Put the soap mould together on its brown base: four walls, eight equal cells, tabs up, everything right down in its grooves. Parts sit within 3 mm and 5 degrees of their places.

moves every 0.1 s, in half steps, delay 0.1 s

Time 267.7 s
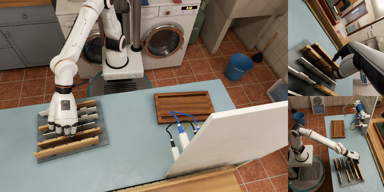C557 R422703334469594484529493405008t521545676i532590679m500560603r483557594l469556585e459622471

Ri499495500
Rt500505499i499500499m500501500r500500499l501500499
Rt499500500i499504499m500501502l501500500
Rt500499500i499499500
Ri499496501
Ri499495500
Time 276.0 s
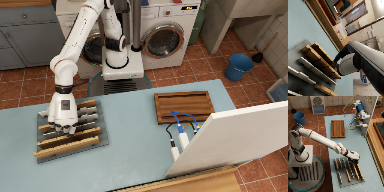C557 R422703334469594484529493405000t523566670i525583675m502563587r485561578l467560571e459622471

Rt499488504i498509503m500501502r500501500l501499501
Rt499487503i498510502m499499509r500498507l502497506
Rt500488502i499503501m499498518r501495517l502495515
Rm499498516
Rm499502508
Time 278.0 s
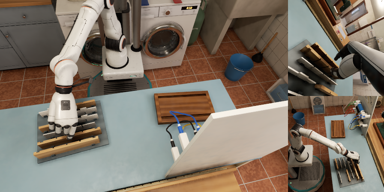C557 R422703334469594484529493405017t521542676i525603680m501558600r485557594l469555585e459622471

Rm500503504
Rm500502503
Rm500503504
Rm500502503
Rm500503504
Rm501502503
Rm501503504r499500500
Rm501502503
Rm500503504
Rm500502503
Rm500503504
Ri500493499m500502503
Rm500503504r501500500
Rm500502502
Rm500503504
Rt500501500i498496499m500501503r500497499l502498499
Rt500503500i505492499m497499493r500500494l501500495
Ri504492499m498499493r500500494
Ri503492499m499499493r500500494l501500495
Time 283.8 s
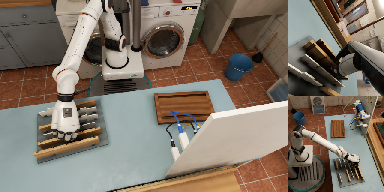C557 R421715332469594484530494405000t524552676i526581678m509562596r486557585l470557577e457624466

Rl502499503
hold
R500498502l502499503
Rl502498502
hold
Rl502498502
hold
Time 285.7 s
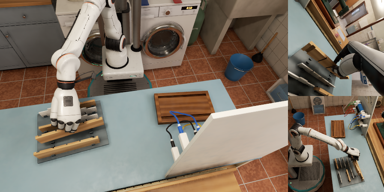C557 R429695334469594484530494405000t521552676i523580678m509562592r486558582l471553580e460622473

R599488532
R603492535500504500500
R601494535502504500500
R601496535502504500500
R598498536
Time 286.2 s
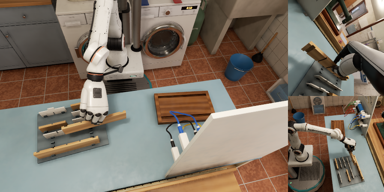C557 R456692343468594486526495404000t521552676i523580678m509562592r486558582l471553580e465620485

R598500536502504498500
R601500535500504498500
R601502535500504498500
R599500534502504498500
R601502535502504498500
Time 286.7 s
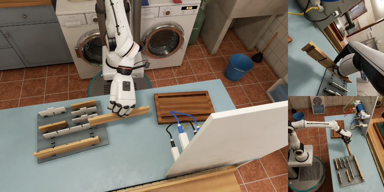C557 R484693352467594487522494403000t521552676i523580678m509562592r486558582l471553580e466619491

R601504531502504498500
R599504528502506498500
R601504529
R601506527502504498500
R603508523500504498500
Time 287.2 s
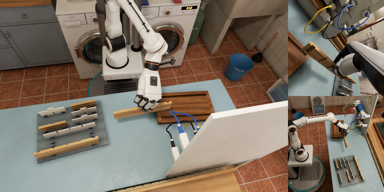C557 R512694360467594489517494402000t521552676i523580678m509562592r486558582l471553580e468619488

R603508521500504498500
R601508517500504498500
R603510515500504500500
R602512511502504500500
R604514507500504498500
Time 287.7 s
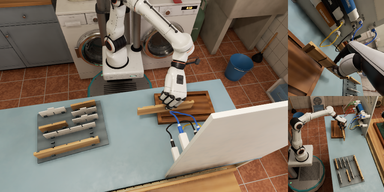C557 R541697365466593490513494401000t521552676i523580678m509562592r486558582l471553580e479622478

R600516503
R594516500500502498500
R584518498500502498500
R572522495
R544520498
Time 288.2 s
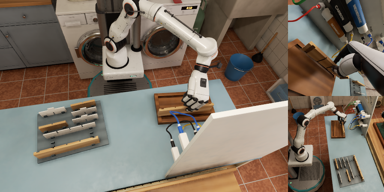C557 R567703365466594491510494401000t521552676i523580678m509562592r486558582l471553580e497629467

R520514499498500498500
R504504500
hold
hold
hold
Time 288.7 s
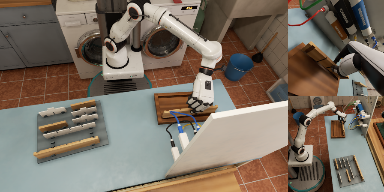C557 R572706364466594490509493401000t521552676i523580678m509562592r486558582l471553580e503632465

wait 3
R496496502
hold
R496496502
hold
hold
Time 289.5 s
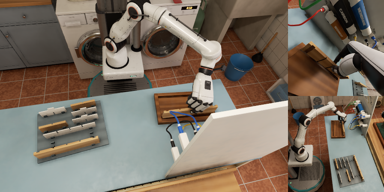C557 R572706364467594490509493401000t521552676i523580678m509562592r486558582l471553580e502632465

R498498502
R498502502500502500500
R498506502498504498500
R498508502498504498500
R498506502498504498500
R498506502498504498500
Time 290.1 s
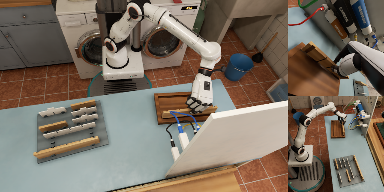C557 R572707364467594490507492401000t521552676i523580678m509562592r486558582l471553580e503632465

R498506502498504498500
R498506502
R500506502
R498506502500502500500
R498506502
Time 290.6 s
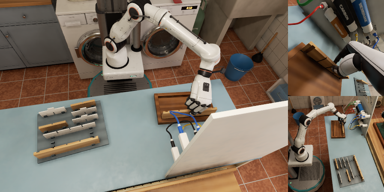C557 R572710364468594490504491401000t521552676i523580678m509562592r486558582l471553580e503633465

R496504502
R496504502
R496506502498500502500
R500508502498500504500
R500508502
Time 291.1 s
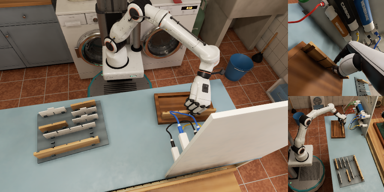C557 R571712364468594490504491400000t521552676i523580678m509562592r486558582l471553580e504633464

R500506502
R498502502
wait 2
R498500502t502513496i502487496l500499501
Rt501500500i500499500r500500499l500500501
Rt500499500i500501500r500500499l500501500
Rt500499500i500501500r500500501l501501500
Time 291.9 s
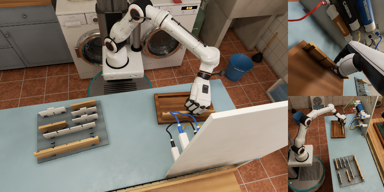C557 R571714364466594489504490401000t521552676i523581679m509562592r486558582l471553580e505634464

Rt500498500i500501500r500500501l501500500
Rt500498500i500502500r499500500
Rt501494500i499506499m500500503r500499503l501501502
Rt501496500m500500507r500497504l500501502
Ri499503500m500500505r500499508
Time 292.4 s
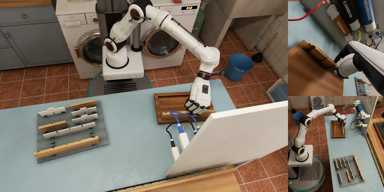C557 R571714364466593490504490401005t521547676i523585678m509562593r486558583l470553581e505634464

Rm500500503l500501502
Rm500500503r500501505
hold
Rm500500503r500500503
Rm500500503
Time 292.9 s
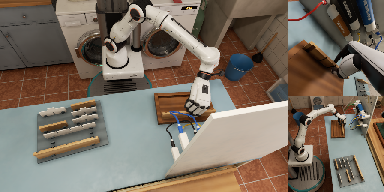C557 R571714364466594490504490401009t521545676i522588678m509561601r486557593l470555584e505634464

Rm500500503l500501501
R498490502m500500503
R498478502m499501502
R490464502l501500500
R474452501500498502500
R450454500500498506500
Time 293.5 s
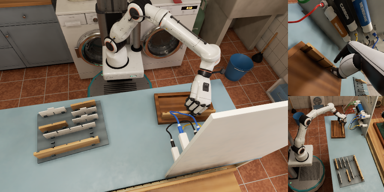C557 R570709364466593489504490401009t521545676i522588678m509562605r486557594l470556585e504633465

R422466500500496510500
R404480500499496512500
R396484497497496512500
R392488495497496514500
R390490493499494514500
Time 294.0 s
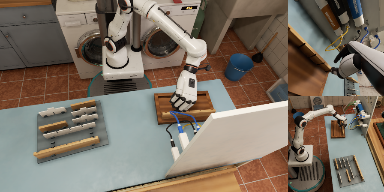C557 R546702364458590487509489401009t521545676i522588678m508562605r486557594l470556585e490626471

R394492491499494514500
R394494489497496514500
R392494487497496514500
R391496485497496514500
R393496481497494514500
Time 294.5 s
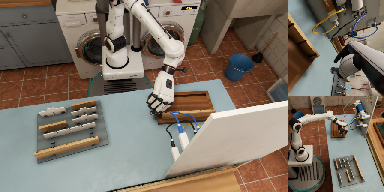C557 R517700360448584483516490402009t521545676i522588678m508562605r486557594l470556585e476621480

R395496479497494514500
R395496477497496514500
R395500475497496514500
R397500471497494514500
R395500467497494514500i501500500
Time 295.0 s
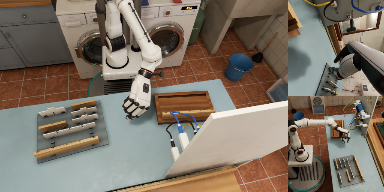C557 R490700355440577480521491403009t521545676i522588678m508562605r486557594l470556585e469620486

R398502463497496514500m499500500
R400504461497496512500
R402504458495494512500
R402504456495494514500
R404506452497496514500
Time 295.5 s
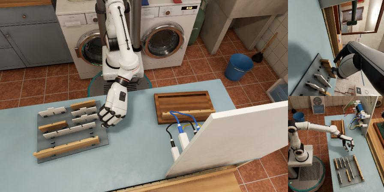C557 R462700344433570476527493404009t521545676i523588678m508562605r486557594l470556585e467620486

R406506448497496512500
R406510446495496512500
R412510444495496512500
R420514446497496512500
R432518449498496510500m499500500
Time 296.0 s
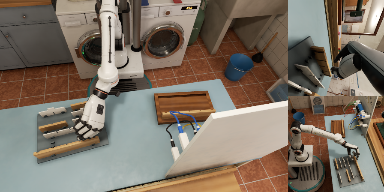C557 R433703329426561473531496405009t521545676i523588678m508562605r486557594l470556585e466621475

R452520462496498508500
R473518479
R488510489498498502500i501500500m499500500
R498502496
hold
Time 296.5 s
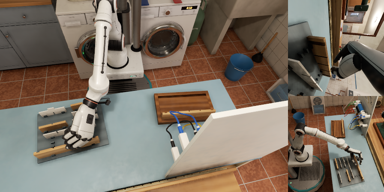C557 R424708322424558471533497406009t521545676i524588678m507562605r486557594l470556585e464624465

hold
Rm499500500
hold
Ri500501500
Rm499499500
Ri501501500
Rm498499500
hold
R502498502i500501500
Ri501501500m499500499
